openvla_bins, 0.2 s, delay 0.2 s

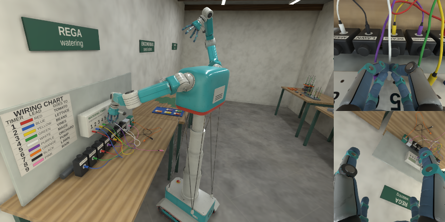R 187 -651 1417, -66 64 40, -39 17 -91, 126, tips 0 -73 123, 72 0 123, 0 72 123, -72 0 123. L -427 83 1293, -27 87 41, 50 49 -71, 7, tips 0 7 120, 7 0 121, 0 -13 124, -14 0 124. Base. Camera 777, 5 -93 -36

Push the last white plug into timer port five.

128 128 128 128 128 128 255 128 128 128 128 128 128 128 128 128 128 128 128 128 128 128 128 128 128 0 128 128 128 128 128 128 128 128 128 128 128 128 128 128 128
